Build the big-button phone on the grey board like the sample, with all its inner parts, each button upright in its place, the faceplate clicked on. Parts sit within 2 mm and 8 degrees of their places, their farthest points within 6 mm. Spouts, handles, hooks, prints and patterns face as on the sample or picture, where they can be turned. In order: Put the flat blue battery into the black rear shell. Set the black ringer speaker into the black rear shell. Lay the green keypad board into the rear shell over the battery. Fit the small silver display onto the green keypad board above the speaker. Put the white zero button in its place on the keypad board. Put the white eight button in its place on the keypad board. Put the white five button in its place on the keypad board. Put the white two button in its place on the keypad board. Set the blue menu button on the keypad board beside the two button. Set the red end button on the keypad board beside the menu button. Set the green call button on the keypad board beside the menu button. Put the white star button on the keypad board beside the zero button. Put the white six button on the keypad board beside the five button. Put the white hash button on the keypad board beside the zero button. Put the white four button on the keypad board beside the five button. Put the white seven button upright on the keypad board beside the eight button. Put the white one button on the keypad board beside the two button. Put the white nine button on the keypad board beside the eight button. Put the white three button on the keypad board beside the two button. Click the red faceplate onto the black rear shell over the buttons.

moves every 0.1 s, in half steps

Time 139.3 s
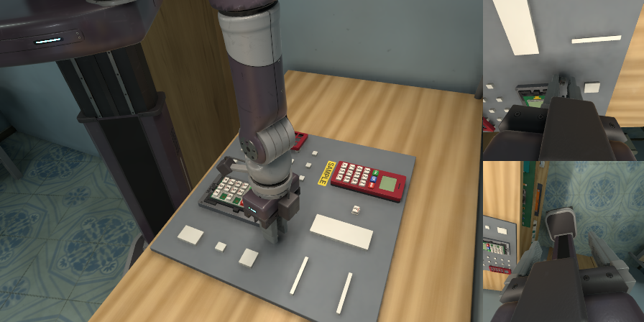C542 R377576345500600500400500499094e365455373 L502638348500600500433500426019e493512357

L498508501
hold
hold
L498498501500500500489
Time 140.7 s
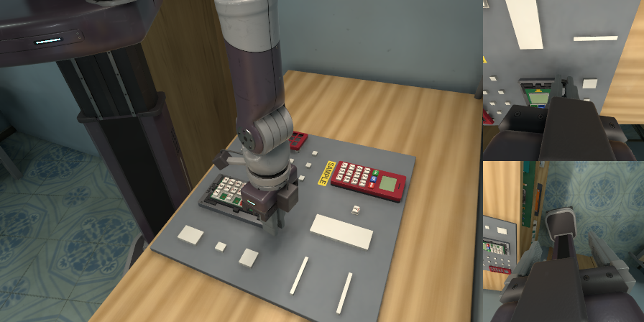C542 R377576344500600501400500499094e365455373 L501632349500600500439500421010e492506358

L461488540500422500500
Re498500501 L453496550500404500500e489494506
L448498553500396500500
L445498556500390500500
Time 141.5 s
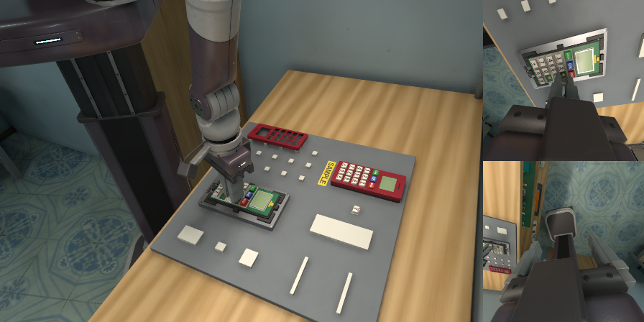C542 R377576345500600501400500499094e365456373 L482631369500600500569500428010e488505361

L469500531500438500500
L481502521500462500500
L489506512500480500500
L495508504
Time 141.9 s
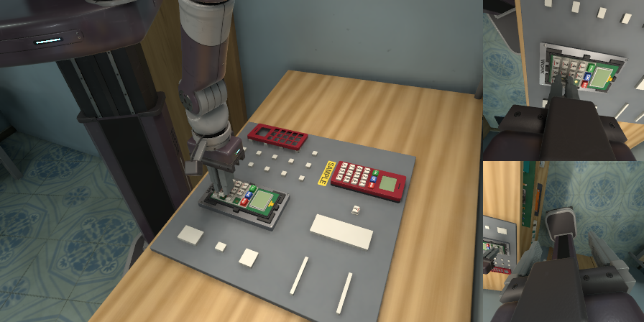C542 R377576344500600501400500499094e365456373 L477632374500600500589500454010e488507361

L497508503
hold
L500500503
hold
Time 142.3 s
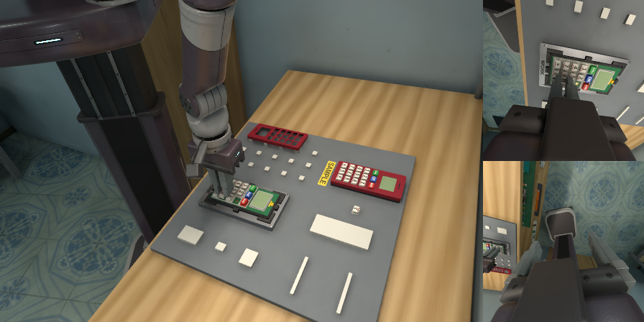C542 R377576344500600501400500499094e365456373 L477633374500600500589500454010e488508361

hold
hold
L496500501
hold
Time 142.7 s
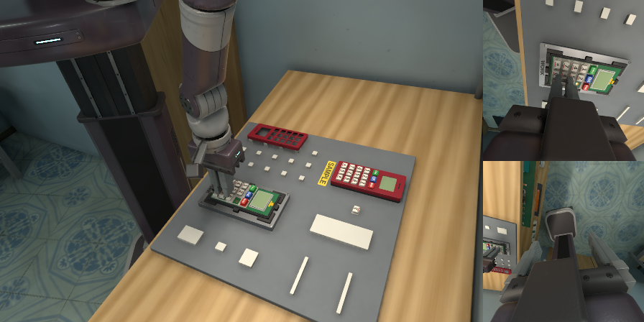C542 R377576344500600501400500499094e365456373 L477633374500600500589500454010e488508361

hold
L498500501
hold
hold
hold
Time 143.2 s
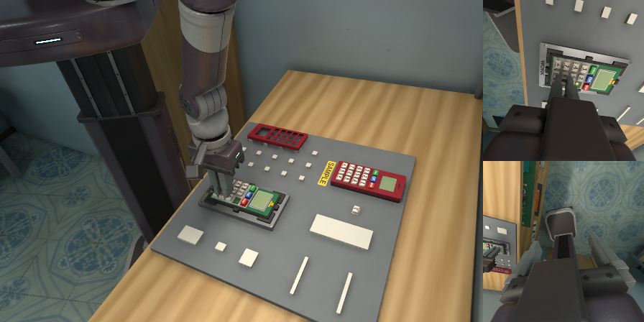C542 R377576344500600501400500499094e365456373 L477634374500600500589500454010e487509361

L497498503500500500505
hold
hold
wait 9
L498494501
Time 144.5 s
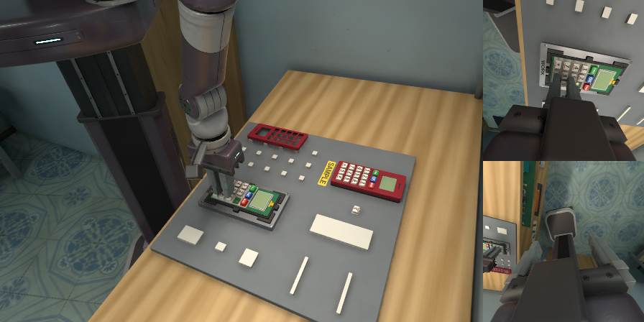C542 R377576344500600501400500499094e365456373 L477634374500600500589500454015e487509361

L501488502500500500505
L506490501
L517494499
L543498493
